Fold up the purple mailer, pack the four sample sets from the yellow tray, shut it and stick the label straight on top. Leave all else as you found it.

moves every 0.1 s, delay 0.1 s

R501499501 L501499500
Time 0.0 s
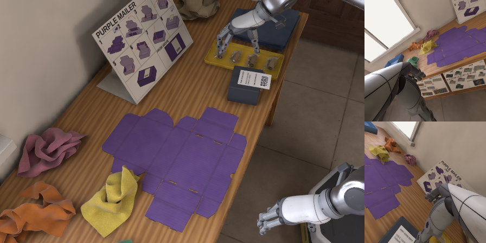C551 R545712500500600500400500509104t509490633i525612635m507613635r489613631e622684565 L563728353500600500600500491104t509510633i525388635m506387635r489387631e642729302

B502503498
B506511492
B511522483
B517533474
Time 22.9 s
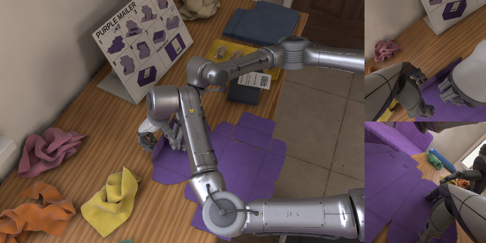C551 R503761449497600497457496410104t509488632i525613635m507612635r488613631e594718505 L483748430538591483582458462061t512487634i525410635m506409635r489411631e524714351

Rt501505502m497502502 Lr500501500
Li499507500m500505499r500499501
hold
R501513501m496502501 L499500500t500502500i499504500m501502500r500496500
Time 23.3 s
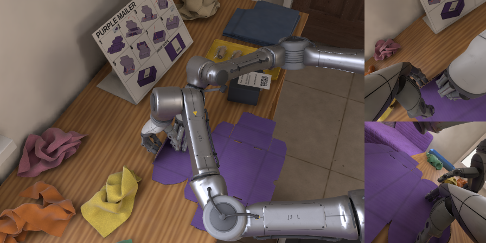C551 R503761449497600497458496410104t509489633i525613635m507613636r488613631e594719505 L485748429538591483582458462060t512487634i525411636m506411635r489412631e524715350

L488496503500501499500t499506500i499499500m501497500r500494500
L477490506502501498500t499509500i500494500m500492500r500491500
L470478502506501496500t498510500i500489500m500488500r500490500
Rt501505502 L471469493512500495500t498510500i500486500m500487500r500490500
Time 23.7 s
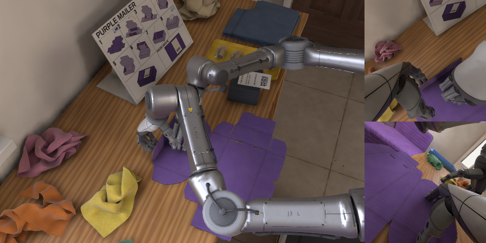C551 R503761449497600497458496409104t509489633i525613635m507613636r488613631e594719504 L481746430539590483581457460069t512492634i525408636m507407635r489405632e524712353

L476467482517500493500t498510500i500486499m500488500r500490500
R501510500 L483474473519500492500t498510499i500492500m499490500r500490500
R503491499 L491482465521499490500t499507499i500494499m499493500r500492500
R507471498 L497490460523499489500e504515452
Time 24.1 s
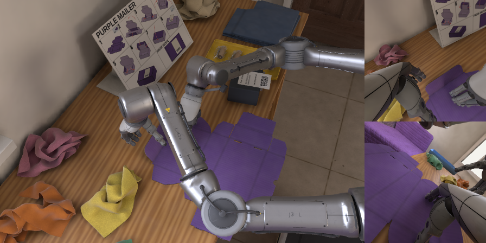C551 R503761449497600497458496409104t509490633i525613635m507613636r488613631e594718504 L472734425548588501577459451099t509506634i525390635m507391635r489391632e522707348

R517459495500501498500t500502500m500499499 L501494462524499489500
R529462493499501497500t500497499m503498499e507484516 L504494469523499489500
R542478492498500495500e514493519 L505497477518495486500
R550491492497500493500t500497499 L504501481511490483500
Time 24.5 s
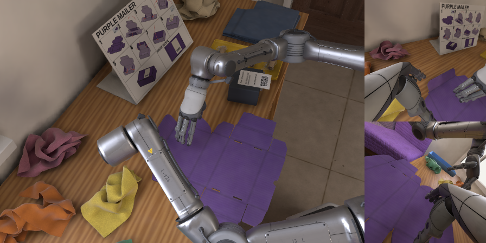C551 R509748447500600498457498410103t509493634i525613635m505613636r488613631e595713510 L471731412560575528572465440104t509510633i525391636m506388635r489387632e524714330

R555499490497500492500t500498500 L505503483504486480500
R557500489497500492500 L507504483501484479500
R557500489497499492500 L508503485500484479500
R558500489496499492500 L509505486500484480500
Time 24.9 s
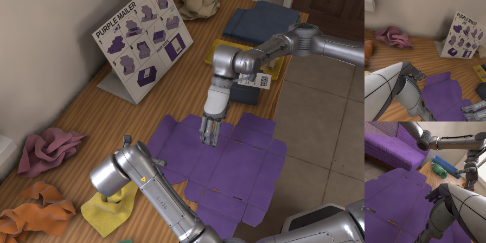C551 R530746443508599494456498410104t509490633i525613635m506613635r488613631e605715518 L473731405570554546571452449104t509510633i525391636m506388635r489387632e527719322

R557501489496500491500 L510506488500484480500
R558501489497500491500 L511506489500484479500
R557501489497499492500 L510506491500484479500
R557501489497499492500 L510506492500485479500
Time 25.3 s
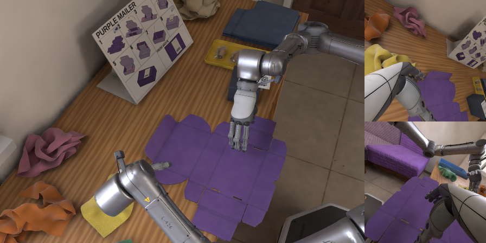C551 R553746438518598490456499410104t509490633i525613635m506613635r488613631e615718525 L476732401571533562564431465104t509510633i525391636m506388635r489387632e531724315

R557503490497500492500 L510505492500485479500
R553507490497500492500 L510505492500484479500
R538520492497499494500 L510505492500484480500
R522532496 L509505493500485481500
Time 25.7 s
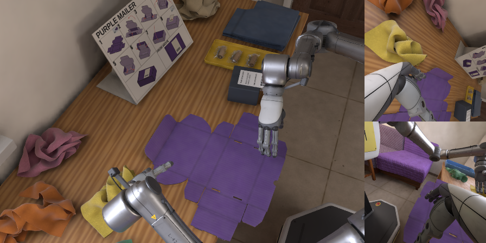C551 R576747433527595486456500410104t509490633i525613635m506613635r488613631e625721529 L480734398562514578547414478104t509510633i525391636m506388635r489387632e536729308

R509526499499500498500 L506504496500491487500
R504511500500500499500
R501501500
hold
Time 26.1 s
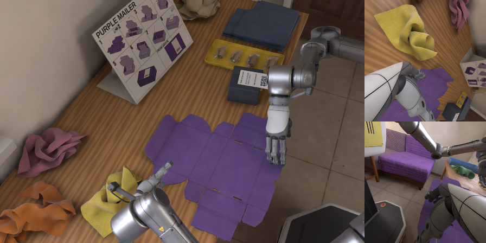C551 R581756432531594485457500410104t509490633i525613635m506613635r488613631e630727529 L481735396552503586533407484104t509510633i525391636m506388635r489387632e539732304

hold
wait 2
R501500501 L501498501
hold
hold
